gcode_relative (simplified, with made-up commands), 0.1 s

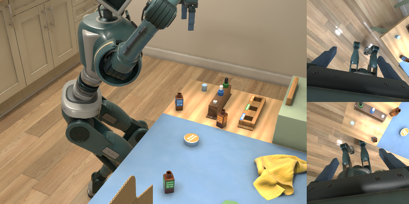R 334 -114 1136, 0 0 -100, 0 -100 0, 110. L 377 177 1100, 0 0 -100, 0 -100 0, 110. Base. Camera -10 -1495 1687, 12 83 -55, 99 -15 0

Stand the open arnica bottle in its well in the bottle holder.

T1 G91 G1 X3.4 Y-4.5 Z0.0 A1.0 B-0.2 C-0.2 S110.0
